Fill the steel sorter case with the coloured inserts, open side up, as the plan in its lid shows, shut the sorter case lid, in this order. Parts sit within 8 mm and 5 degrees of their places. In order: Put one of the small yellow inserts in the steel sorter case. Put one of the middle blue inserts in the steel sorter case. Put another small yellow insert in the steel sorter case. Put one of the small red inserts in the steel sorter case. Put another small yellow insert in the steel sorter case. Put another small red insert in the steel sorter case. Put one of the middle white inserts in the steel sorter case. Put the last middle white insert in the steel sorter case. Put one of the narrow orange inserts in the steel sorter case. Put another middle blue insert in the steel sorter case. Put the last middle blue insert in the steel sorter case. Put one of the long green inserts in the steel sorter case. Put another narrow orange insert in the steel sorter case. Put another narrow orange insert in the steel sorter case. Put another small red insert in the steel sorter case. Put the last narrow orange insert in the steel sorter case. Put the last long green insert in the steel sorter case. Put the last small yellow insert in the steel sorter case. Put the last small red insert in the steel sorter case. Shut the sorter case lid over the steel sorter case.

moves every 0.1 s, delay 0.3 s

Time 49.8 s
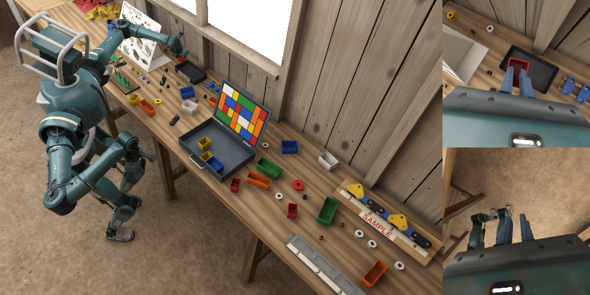C551 R421780438500600500498500400016e369743388 L450781652510577563586526456014e377735649

L513495437502501501500e541473458
L513494437502501501500e537470452
L513495437501501501500e534478450
L514495437500502500500e529481447
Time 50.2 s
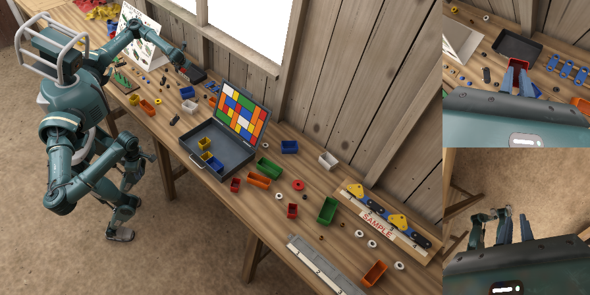C551 R421780438500600500498500400016e369743388 L456778624507574567585530457014e396727636

L515496437499503500500e525487447
L517496436498504499500e521493448
L518499435495506498500e515492449
L519502436491507497500e511496455
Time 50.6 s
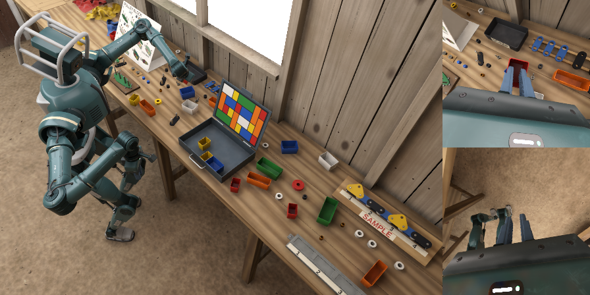C551 R421780438500600500498500400016e369743388 L462776596508573568584532456014e412717614

L519507435488508496500
L518514435486509496500
L516520436486510496500
L512525438487509496500
